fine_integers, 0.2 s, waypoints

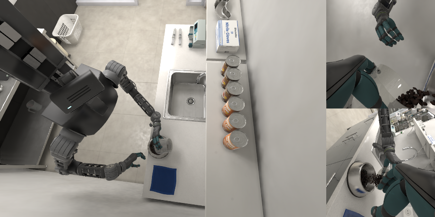R 357 -171 178, 58 7 -81, -5 100 5, 42, tips 15 18 124, 21 75 125, 4 75 125, -12 76 122. L 437 -1 148, 79 -49 -36, 8 67 -74, 96, tips 17 19 121, 21 -101 126, 4 -97 126, -13 -95 122. Base. Camera 592 -97 1281, -22 30 -93, 90 43 -7
35664,-17115,17791,-424,25232,834,4196,1517,1840,12422,2097,7528,12491,406,7545,12489,-1242,7586,12180,43719,-69,14785,-3656,20401,-9496,9600,1714,1862,12070,2094,-10144,12552,352,-9702,12591,-1253,-9532,12173,0,0,0

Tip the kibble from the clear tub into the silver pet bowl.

35655,-17104,17784,-422,25235,833,4243,1467,1781,12373,2095,7544,12493,408,7561,12494,-1244,7628,12179,43070,-282,14760,-3095,19843,-9184,8781,1506,-332,12716,2086,-9281,12763,429,-8024,12514,-1247,-9429,12211,-1,-5,2
